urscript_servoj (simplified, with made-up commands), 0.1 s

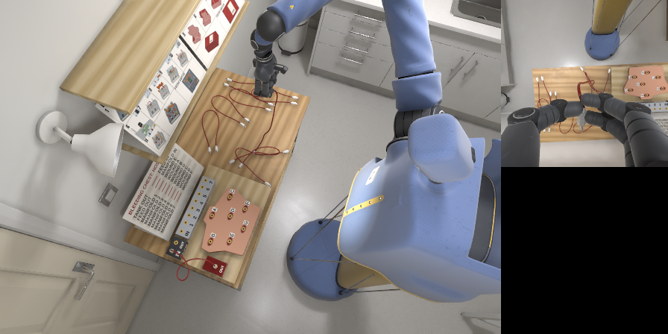R joints 139 45 -134 120 -72 33 72, 610 -312 1347, -15 1 -99, 11 99 -1, 0, tips 0 -14 159, 15 4 161, -15 11 161. Torso joints 916. Base. Camera 389 439 2438, 14 -35 -93, -93 -37 0
servoj([2.4320, 0.7843, -2.3403, 2.1008, -1.2574, 0.5774, 1.2523])
rq_move(255)
set_thumb([0.000, -0.014, 0.159])
set_index([0.015, 0.004, 0.161])
set_middle([-0.015, 0.011, 0.161])
set_torso([0.916])
set_base([0.000, 0.000, 0.0000])

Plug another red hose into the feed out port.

servoj([2.4322, 0.7841, -2.3404, 2.1003, -1.2580, 0.5782, 1.2517])
set_thumb([0.000, -0.001, 0.151])
set_index([0.015, -0.006, 0.155])
set_middle([-0.015, 0.000, 0.155])
